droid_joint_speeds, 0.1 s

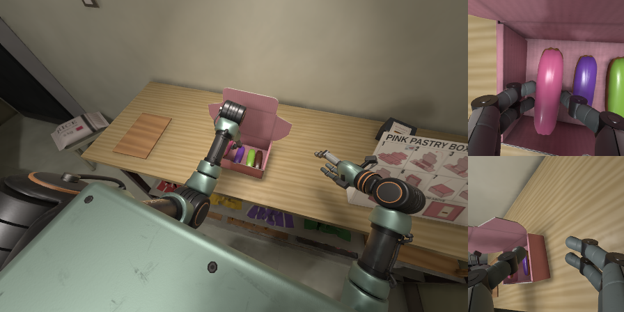R joints 4 2 119 35 -79 117, 544 -117 180, 59 55 -59, -7 -70 -71, 49, tips 0 -34 146, 12 32 146, -12 32 146. L joints 21 -5 92 -16 -104 92, 549 254 75, 14 19 -97, 11 -98 -17, 29, tips 0 26 145, 12 -19 147, -12 -21 146. Torso joints 766. Base. Camera 118 28 696, 52 23 -82, 41 -91 0

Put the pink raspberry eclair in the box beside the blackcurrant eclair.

[-0.01, 0.03, 0.01, 0.03, 0.01, 0.01, 0.60, 0.000, 0.000, 0.000, 0.000, 0.000, 0.000, 0.000, 0.000, 0.000, -0.09, 0.01, -0.30, 0.02, 0.38, 0.09, 0.90, 0.000, 0.000, 0.000, 0.000, 0.000, 0.000, 0.000, 0.000, 0.000, 0.000, 0.000, 0.000, 0.00]
